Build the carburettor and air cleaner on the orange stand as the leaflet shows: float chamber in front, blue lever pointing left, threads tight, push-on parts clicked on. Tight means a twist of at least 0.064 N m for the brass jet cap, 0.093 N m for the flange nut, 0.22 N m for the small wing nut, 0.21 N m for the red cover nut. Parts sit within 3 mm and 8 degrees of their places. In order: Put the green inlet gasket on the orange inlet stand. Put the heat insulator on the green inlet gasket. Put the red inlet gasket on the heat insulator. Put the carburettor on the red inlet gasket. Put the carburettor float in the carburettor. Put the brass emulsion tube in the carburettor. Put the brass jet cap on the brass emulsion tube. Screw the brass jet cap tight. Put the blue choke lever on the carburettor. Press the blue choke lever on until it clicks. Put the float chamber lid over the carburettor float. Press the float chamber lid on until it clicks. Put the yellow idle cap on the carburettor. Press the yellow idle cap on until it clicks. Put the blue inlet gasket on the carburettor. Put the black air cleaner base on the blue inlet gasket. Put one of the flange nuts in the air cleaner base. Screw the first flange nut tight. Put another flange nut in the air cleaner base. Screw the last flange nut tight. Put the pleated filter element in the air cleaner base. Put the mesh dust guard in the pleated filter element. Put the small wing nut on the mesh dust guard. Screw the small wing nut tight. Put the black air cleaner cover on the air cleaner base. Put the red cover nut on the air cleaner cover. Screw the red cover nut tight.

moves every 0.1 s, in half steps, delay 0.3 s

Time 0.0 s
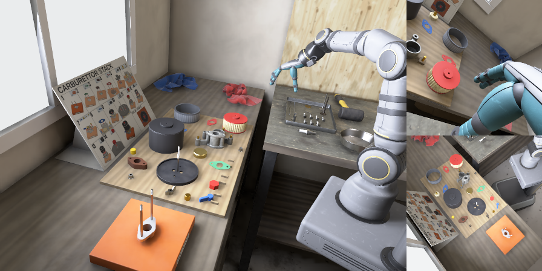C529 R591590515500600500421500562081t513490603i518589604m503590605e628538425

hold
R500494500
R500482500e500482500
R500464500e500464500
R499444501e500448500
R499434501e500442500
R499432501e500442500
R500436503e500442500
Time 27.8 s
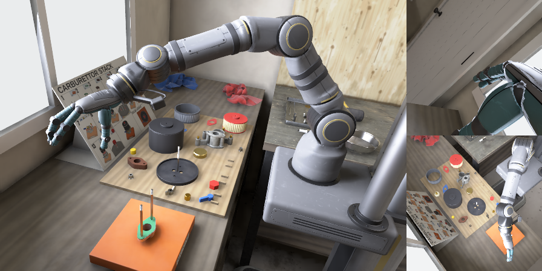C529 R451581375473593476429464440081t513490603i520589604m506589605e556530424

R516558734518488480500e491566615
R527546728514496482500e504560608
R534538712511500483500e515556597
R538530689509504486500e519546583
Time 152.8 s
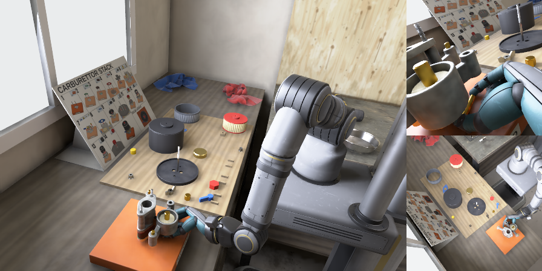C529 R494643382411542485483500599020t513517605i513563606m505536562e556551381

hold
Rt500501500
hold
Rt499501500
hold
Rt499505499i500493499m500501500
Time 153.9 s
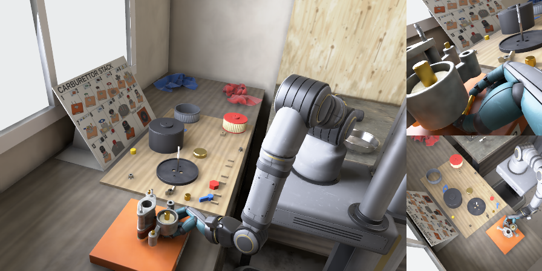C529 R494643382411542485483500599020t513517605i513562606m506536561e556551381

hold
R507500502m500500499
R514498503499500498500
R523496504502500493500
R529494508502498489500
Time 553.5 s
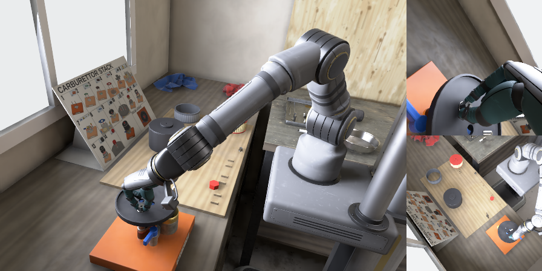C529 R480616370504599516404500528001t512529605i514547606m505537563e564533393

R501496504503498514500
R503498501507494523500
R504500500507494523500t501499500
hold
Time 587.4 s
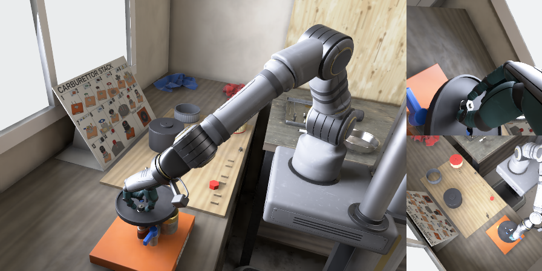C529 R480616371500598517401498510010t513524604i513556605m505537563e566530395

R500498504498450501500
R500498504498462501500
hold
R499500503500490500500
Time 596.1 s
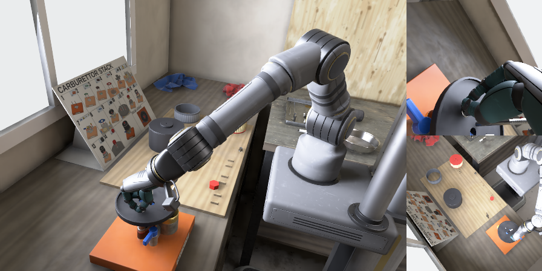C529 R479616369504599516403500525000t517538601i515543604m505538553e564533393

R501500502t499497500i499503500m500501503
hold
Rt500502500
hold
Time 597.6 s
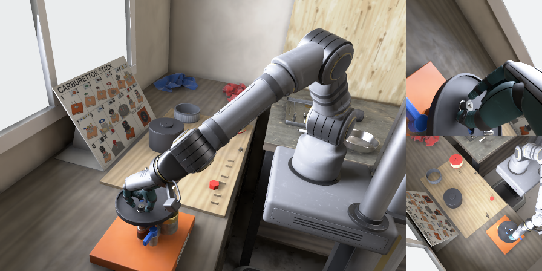C529 R480616371501599517404497527012t513523605i512559606m506537562e565532393

hold
Rt500505500
Rt500504499i500495499
Rt500502500i500497500
Rt500503499i500495499
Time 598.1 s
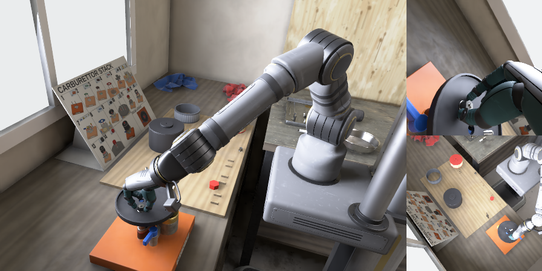C529 R480616371501599517404497527006t513526605i513554607m506537562e565532392

Rt500507498i501492498m500500498
Rt501510497i502489496m500500497
Rt500507498i501492497
Ri501494498m500500497
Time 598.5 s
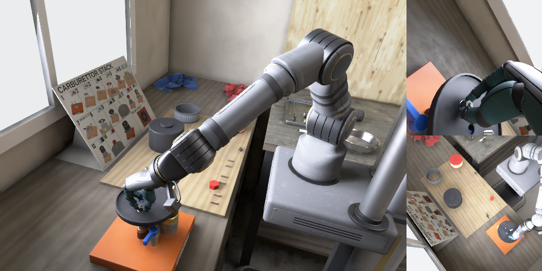C529 R480616371501599517404497527002t513529604i513550606m506537562e565532392

R501498502m500500497
Rt501507498i501492498
Rt501507498i501492498m500500497
R501500502500502500500t501510497i501488496
R501500502500510500500t502517494i503482493m500500498
R501500502500516500500t502519492i504480491m500500498
R501500502500520500500t502520492i504480491
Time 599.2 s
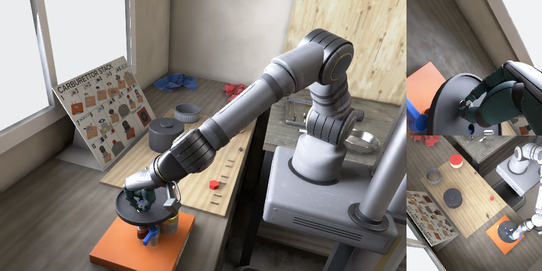C529 R480616371501599517404497527002t513529604i513550606m506537557e565532392

R501500502500518500500m500501498
R501500502500514500500
hold
R501498504
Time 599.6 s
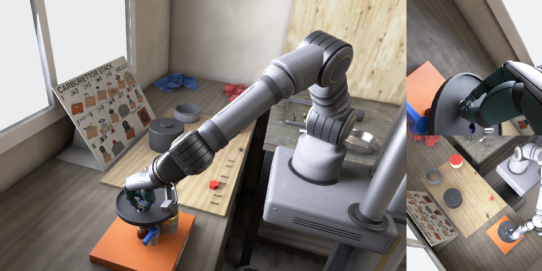C529 R480616371502599517406497533001t512529604i513549606m506537554e565533391

hold
hold
R500500504500508500500
R500500504500518500500
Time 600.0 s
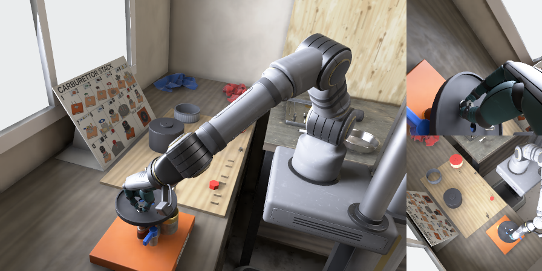C529 R480616371503598517408496539002t512529604i513549606m506538553e564535390

R500500504500526500500
R500498504500526500500
R500498504500520500500
hold
Rt506520492
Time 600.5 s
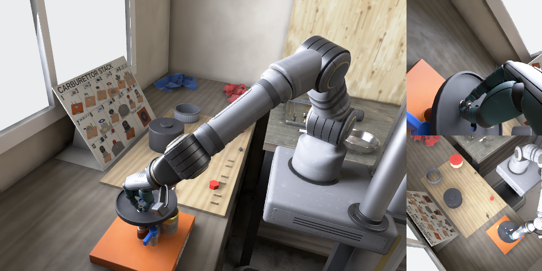C529 R480616371504599517411496545002t511529604i513549606m506538553e563536389

hold
hold
R501500504500510500500
R501500504500518500500
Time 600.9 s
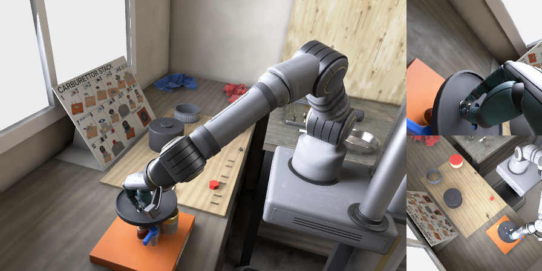C529 R480616371506598516415496552002t511529604i513548605m506538553e562537388

R501500504500526500500
R501498504500526500500
R501498504500520500500
hold
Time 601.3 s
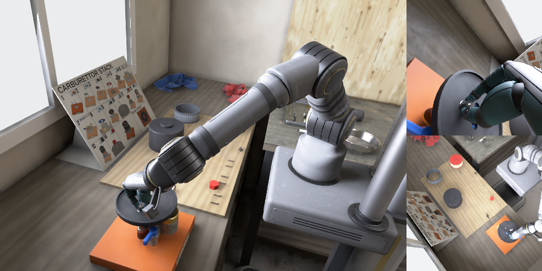C529 R480616371506599516417496555002t511529604i513548605m506538553e562538388

Rt507521492i503482492
hold
hold
Rt506518492i498484492
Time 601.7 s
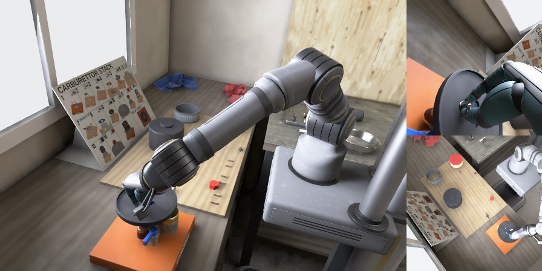C529 R480616371508599515424496564002t510529604i513548605m506538553e560541387

R498502501499500498500t505513495i497487494
Rt502504499i498496498
Rt501499500i500501500
Rt501499500i500502500
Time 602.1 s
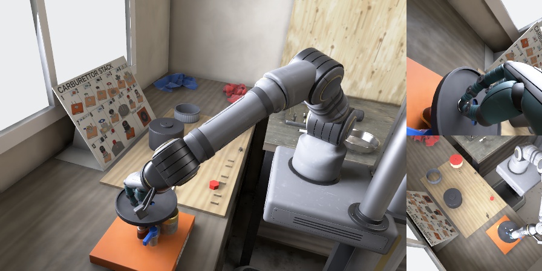C529 R480616371508598515424496565000t512533603i519544605m506538553e560541386

Rt502499500i501502500
Rt502498500i501502500
Rt502495500i499505500m500499503
Ri497506500m500499506
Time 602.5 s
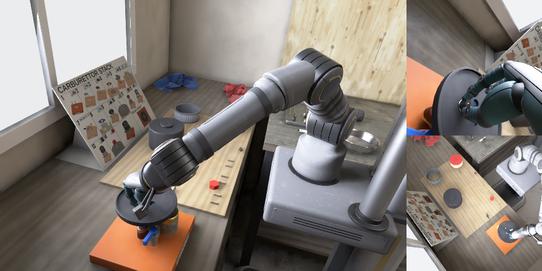C529 R480616371509598515424497565000t510530604i519547605m506538553e560541387

Rt501497500i496505500m500499506
Ri495504500m500500505
Rm500500504
Ri497501500
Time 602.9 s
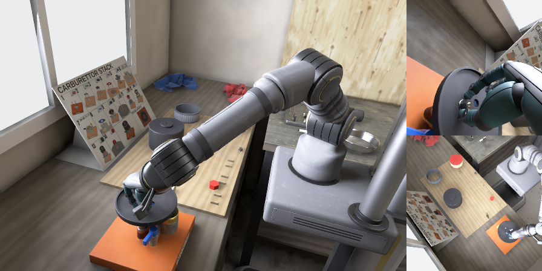C529 R480616371509598515424497565007t512525604i518553605m506537557e560541387

hold
hold
R501498502499488503500
R501498502498474505500
R501498502496462506500
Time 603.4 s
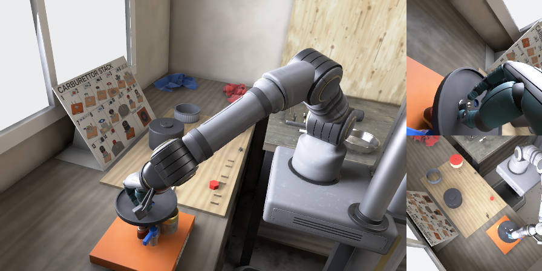C529 R480616371509598515424497565009t512524604i513556605m506537562e560541387

R501498502494456507500
R501498502494454507500
R501498504494454507500
R503500503494454507500
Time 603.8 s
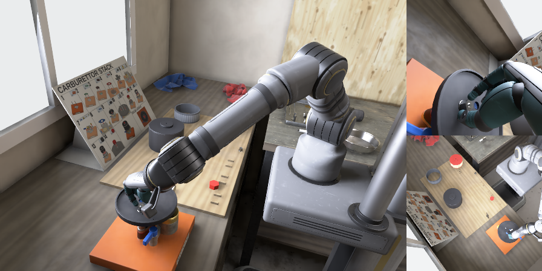C529 R480616371505599515417496555010t512524604i513555605m506537562e562538388

R503500503494456507500
R503500503495468504500
R501500504496480501500
hold
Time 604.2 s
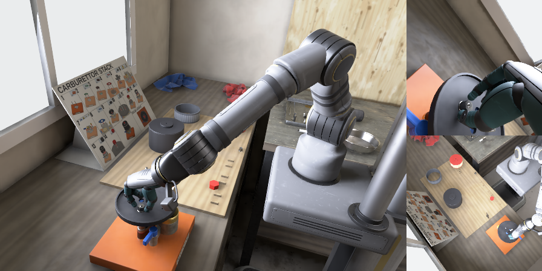C529 R480616371498599512406494533010t512524604i513555605m506537562e566532392

hold
hold
hold
hold
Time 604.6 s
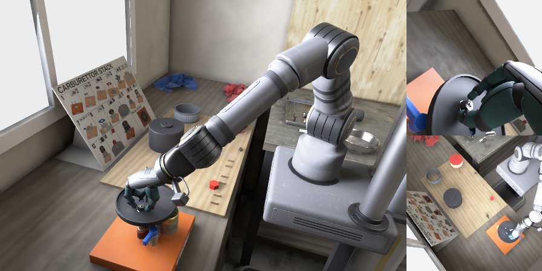C529 R480616371495599510403493522010t512524604i513556605m506537562e568530394

Rt500501500
Rt500504500i500496500
hold
Rt500504500i500496500
Rt500504500i500495500
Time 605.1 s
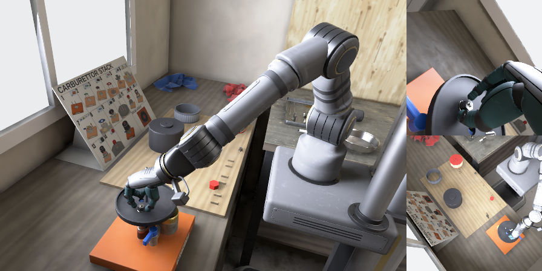C529 R480616371495599510403493522010t512524604i513555605m506537562e568530394

hold
Rt501503499i500496499m499500500
Rt501512497i501488496m499500498
Rt502518494i503482493m499500497
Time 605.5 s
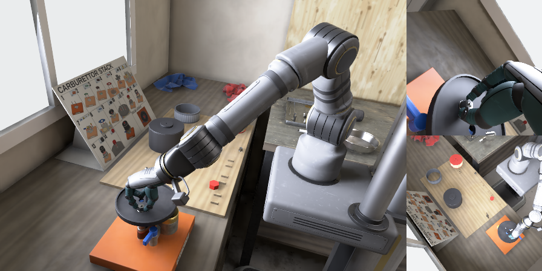C529 R480616371495599510403493522004t513528604i514552606m506537562e568530394

Rt502520492i503481492
Rt502517493m500500497
Rm500500497
hold
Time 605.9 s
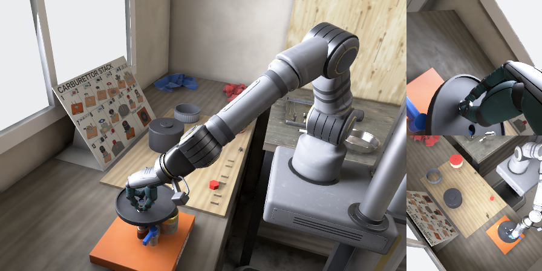C529 R480616371495599510403493522000t513531604i516546604m505537560e568530394

Rt504517493m500500497
hold
hold
Rt504511496i499489495
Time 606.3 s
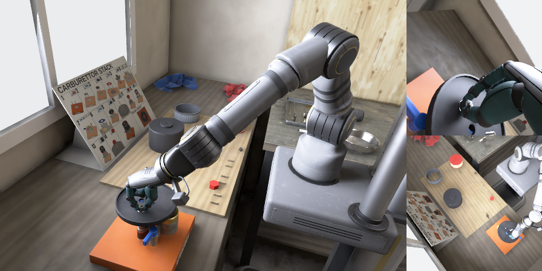C529 R480616371495599510403493522000t511531604i517546605m505537557e568530394

Rt501502499i500498499m500500501
Rt501500500i501500500
Rt501500500i501500500
Rt500499500i500501500
Rt501499500i500502500
Rt500496500i500503500
Rt501495500i500503500
Ri500501500
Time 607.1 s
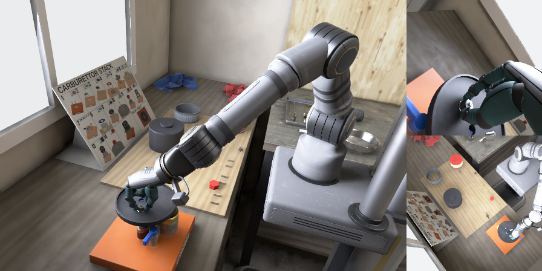C529 R480616371495599510403493522003t510528604i518549605m505537556e568530394

Rt501496500
Rt500497500
hold
Rt501500500i498501500m500500502
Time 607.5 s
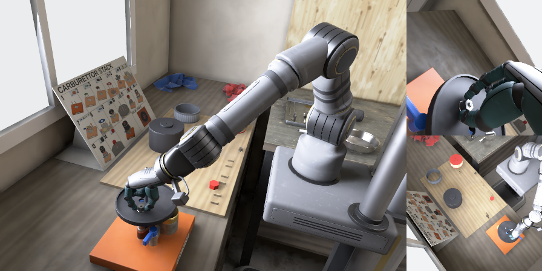C529 R480616371495599510403493522007t511525604i518552605m505537556e568530394

Rt501501500i498502500m500500504
Ri497502500m500500504
Rm500500504
Ri498501500
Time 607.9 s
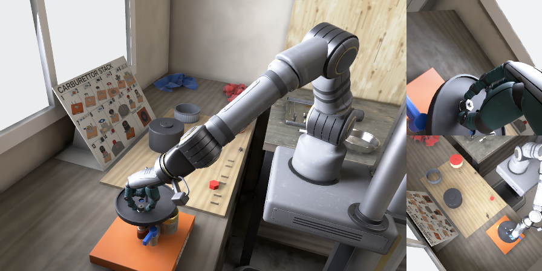C529 R480616371495599510403493522010t511522604i517552605m505537556e568530394

R499498503500496500500
R501498502500486500500
R501498502500476500500i499501500
R501498502500466500500m500500501
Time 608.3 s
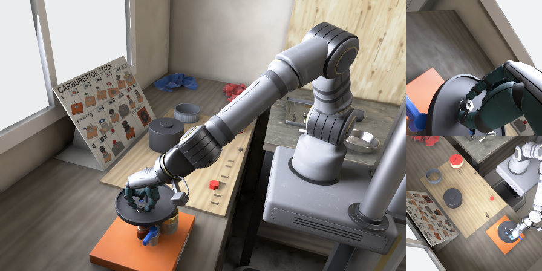C529 R480616371495599510403493522010t512523604i515554605m505536561e568530394

R501498502500462500500t501500500
R499498503498460501500t501500501i499500500
R501500502498466501500
R501498502498476501500
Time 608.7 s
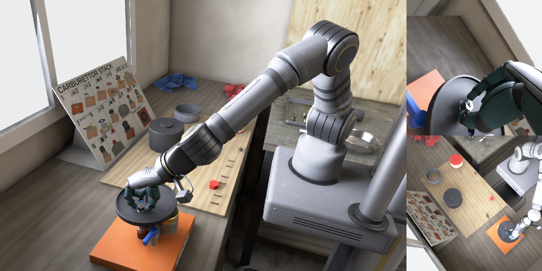C529 R480616371494599510401493512010t512523604i514555605m505537562e568529396

R501500502
hold
hold
hold
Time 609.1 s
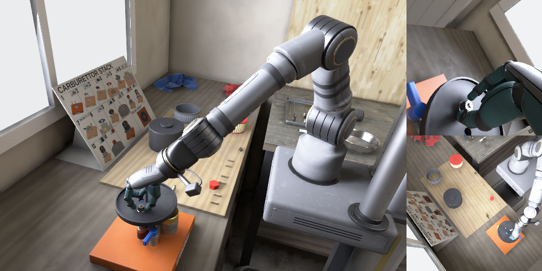C529 R480616371492599508400493493010t513523605i513555605m506537562e568527400

hold
hold
R499498503501484497500
R499500503500472496500
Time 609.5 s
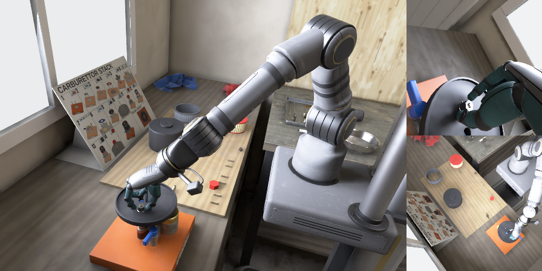C529 R480616371492599508401493491010t513523605i513555605m506537562e568527400

R500498504500472496500
R500498504
R499500503500492500500
hold
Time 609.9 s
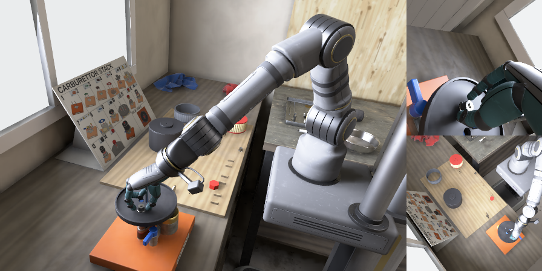C529 R480616371493599508401494485010t513524605i513555605m506537562e567526402

hold
hold
hold
hold
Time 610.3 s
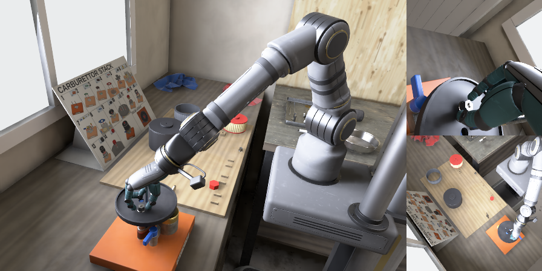C529 R480616371493599507403495478010t513523605i513555605m505537562e566526404

Rt500506499i501495500
Rt500506500
Ri500495500
Rt500502499i500499499
Rt500505498i500495498m500500498
Rt501507497i501494497m500500497
hold
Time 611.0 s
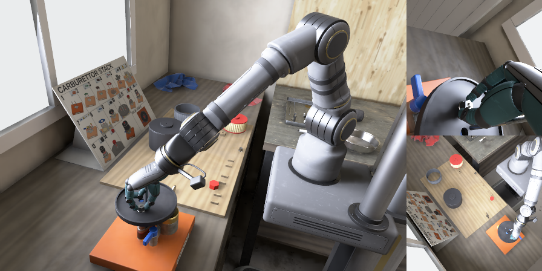C529 R480616371493599507403495478004t513527605i513551605m505537562e566526404

Rt501507498i501495499m500500497
R501498502
hold
Rt500507498m500500497
Ri500495498
Rm500500497
R499498503500506500500t501509497i501492497
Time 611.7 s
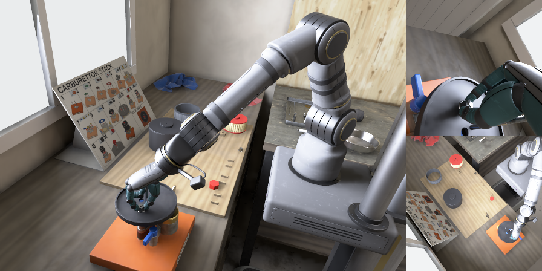C529 R480616371493599507403495478002t513529604i514549605m506537558e566526404

R499498503500520500500m500500498
R499498503500534500500m500500498
R498498501500542500500m500500498
R498498501500544500500i501491497
R499498503500546500500
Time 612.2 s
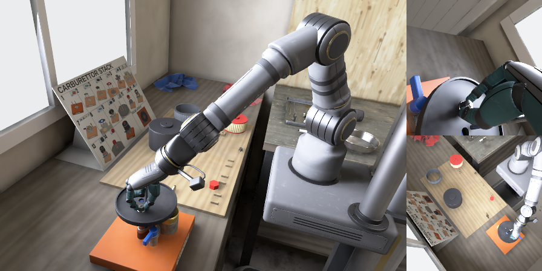C529 R480616371493599508402495482002t513528604i513549605m506537555e567526403

R499498503500546500500
R499498503500546500500
R501498502500538500500
Rt504511497i501492497m500501499
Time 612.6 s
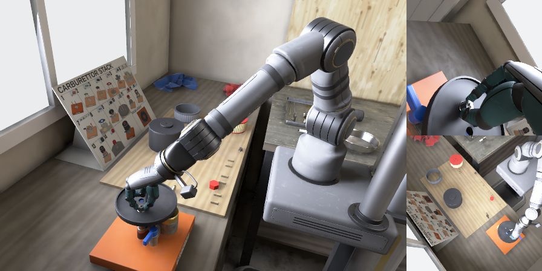C529 R480616371496600509400495506002t511528604i513549605m506537553e567528398

hold
hold
hold
Rt505510497
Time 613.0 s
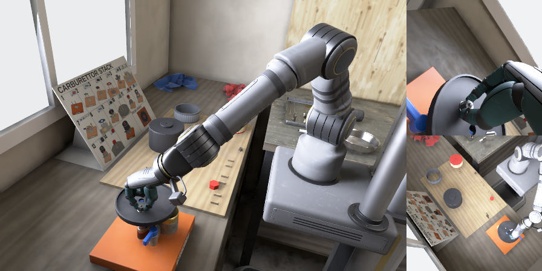C529 R480616371497600509403495524002t510528604i513549605m506538553e567530395

hold
R499498503500506500500
R499498503500518500500
R499498503500530500500
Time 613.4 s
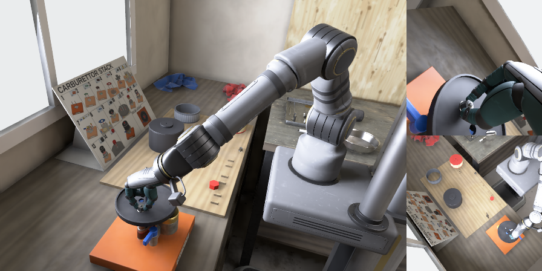C529 R480616371497600510403495525003t511529604i513549605m506538552e567530394

R499498503500536500500
R501498502500532500500
hold
hold
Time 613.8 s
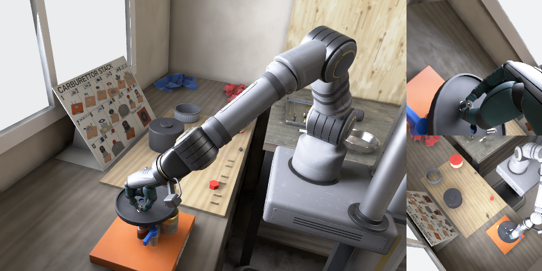C529 R480616371498600510406495534003t511528604i513549605m506538552e566531393

Rt506510497
hold
hold
R499498503500514500500
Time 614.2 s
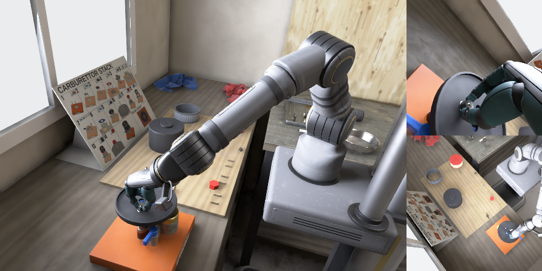C529 R480616371500600510411495545003t511528604i513549605m506538552e566533391

R499498503500526500500
R499498503500534500500
R501498502501536502500
R501498502500526500500
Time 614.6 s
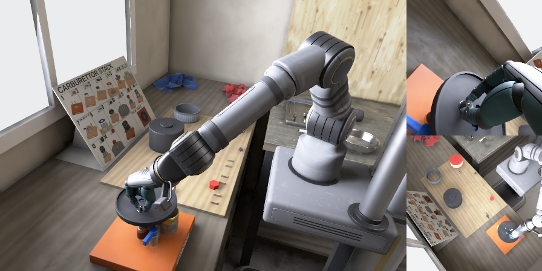C529 R480616371500600510412495547003t512528604i513549605m506538552e565533391

hold
hold
hold
hold
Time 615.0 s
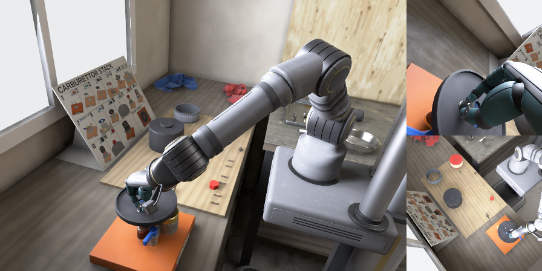C529 R480616371501599510421495561003t511528604i513549605m506538552e564537388

R501498502500514500500
R499498503500524500500
R499498503500534500500
R499498503500536500500
R501498502501528502500
